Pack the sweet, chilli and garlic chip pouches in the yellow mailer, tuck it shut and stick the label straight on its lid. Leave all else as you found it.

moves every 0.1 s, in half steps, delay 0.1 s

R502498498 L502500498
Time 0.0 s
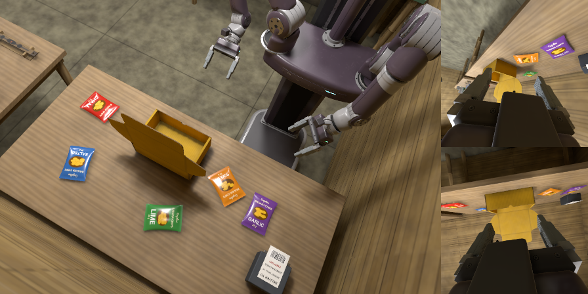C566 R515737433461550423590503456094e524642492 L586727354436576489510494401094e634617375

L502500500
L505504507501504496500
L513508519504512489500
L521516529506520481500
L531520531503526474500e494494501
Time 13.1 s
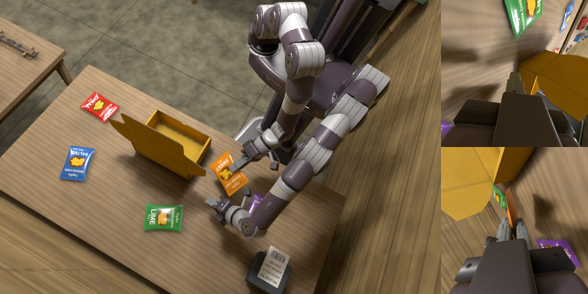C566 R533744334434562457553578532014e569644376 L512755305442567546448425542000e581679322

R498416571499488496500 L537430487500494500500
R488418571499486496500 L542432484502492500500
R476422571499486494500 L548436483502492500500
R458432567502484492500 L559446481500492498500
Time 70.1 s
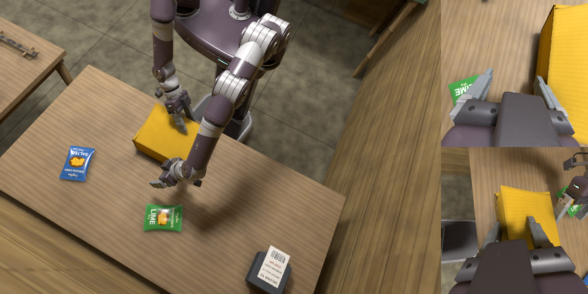C566 R490748376538576447457464417058e473641436 L465759330444581517547514587090e522666365

R503514507536500483500
R501518506534500482500
R501526506527500485500
R499530504522500490500
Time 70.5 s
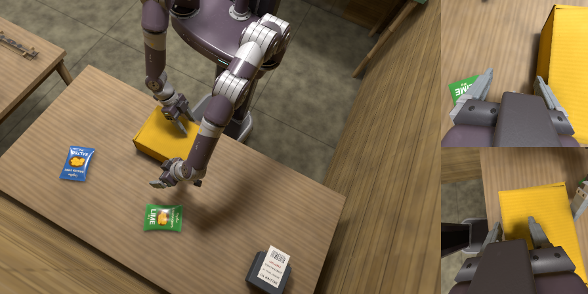C566 R491750377547582466454490412058e468641425 L465759330444581517547514587090e522666365

R499520504513500495500
R499508504
hold
hold
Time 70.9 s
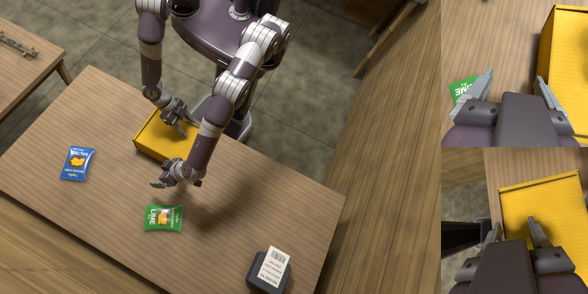C566 R491755377553582477454505411057e466645420 L466759330444581517547514587090e522666365

R502480502500502500460 L495482487500500500460
R502458502500502498460 L489462471500500500460
R500450502500500500460 L496430467500500500460
R497460504500500500482 L512412472502498500500
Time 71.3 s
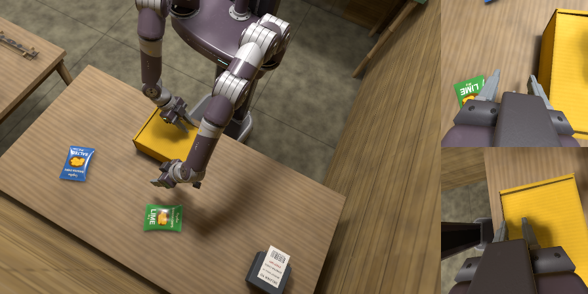C566 R491752377552582477453505412031e467642422 L465757328444581517547514587060e522665364

R486474497 L536426471513484507500
R473486493 L560460467524468515500
R462492488500502500500 L575486464531458520500
R460494488 L579496463535454521500
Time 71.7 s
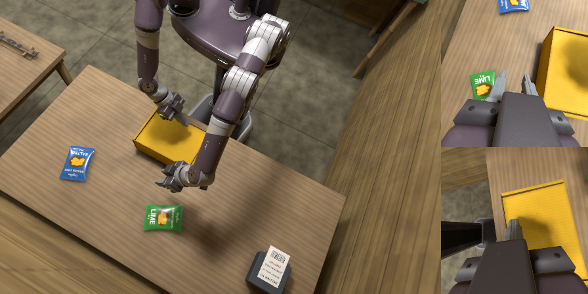C566 R488745376553582476453505412000e465638423 L471742320438577517536509593036e529658362

R458494487500504502500 L580498465536452522500
R457494489 L580500467537450520500
R457496489498502502500 L580500467535450519500
R455496489498504500500 L580500465533452519500
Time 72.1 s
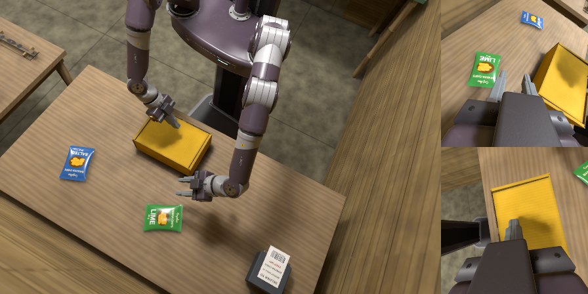C566 R479744373552582475451504413000e460639423 L488742312422562510503487599036e543661357

R455496489 L580498465533452521500
R455494489498502502500 L582500466533450521500
R455496489498504502500 L582502466533448519500
R455494489 L584500466533450519500
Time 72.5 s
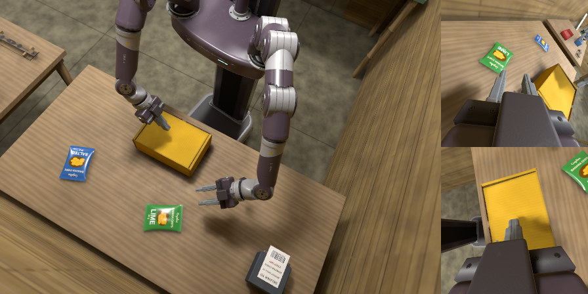C566 R470744370551582474450504414000e455640423 L505742305413549494473462588036e557664355

R455494489500504502500 L584500466533450519500
R455496489 L584502466531448518500
R455496489498502502500 L587502464531448518500
R454494487498504500500 L589502463531448520500
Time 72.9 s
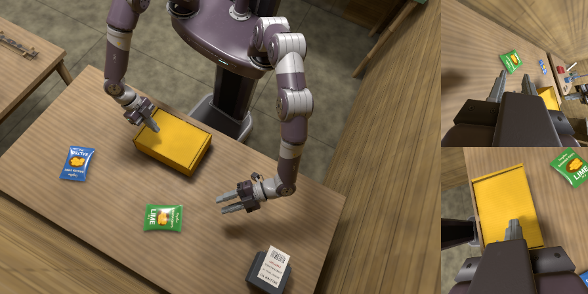C566 R460743367550582472448503415000e450642423 L523743297413540472452438562036e568666356

R453496489 L589504465529448520500
R455494489498504502500 L589504465529448520500
R455496489 L591504463529448520500
R454494487 L591504463529448520500
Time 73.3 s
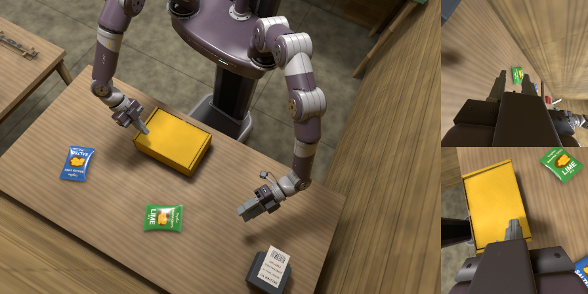C566 R451742364549582470446502416000e446645423 L542744289422536449446420526036e577668357

R453496489500504500500 L593506462529448520500
R453496489 L594506460528448522500
R453496489498504502500 L594506460528448522500
R455494489 L591506461527448520500
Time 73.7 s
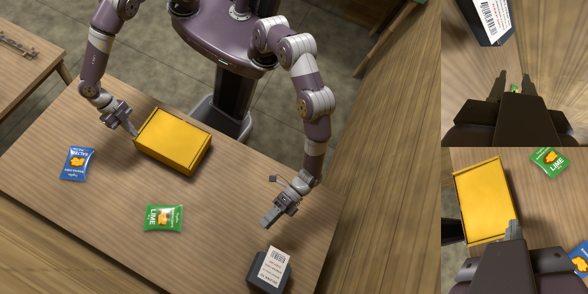C566 R441741361549582469444502417000e441649423 L562746281438538431457410489036e584668359

R461494490498504502500 L580506465523454517500
R469496492 L565504472518464514500
R482496496 L536502485511480508500
R494498501 L513498495504492503500
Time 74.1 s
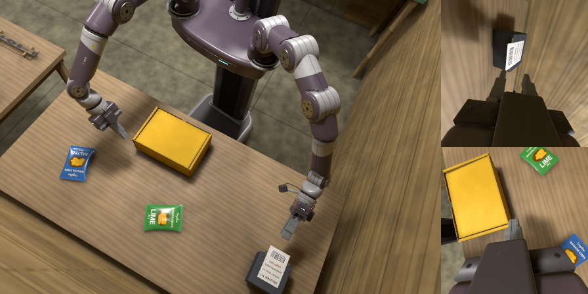C566 R433741359547582467443500418000e437652423 L579748274457543421478410463036e588669359

hold
hold
hold
hold
L497496504
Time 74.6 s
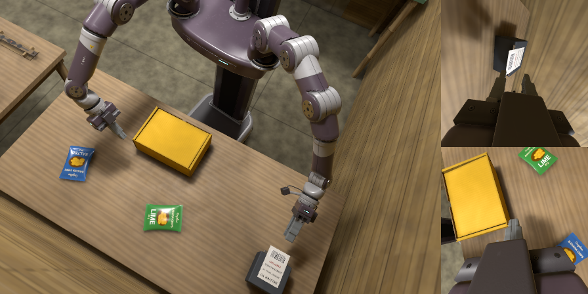C566 R432741358547582467442500418000e437652423 L581748273459544420480410461036e588669359

hold
hold
hold
L496516491
L490536480
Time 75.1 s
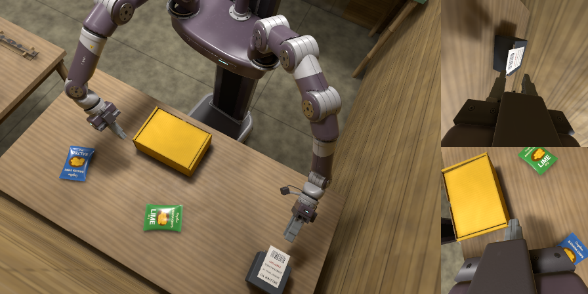C566 R432740358547582467442500418000e437652423 L581748273459544420480410461036e588669359

L485542473
L484534468
L484518468
L482504470
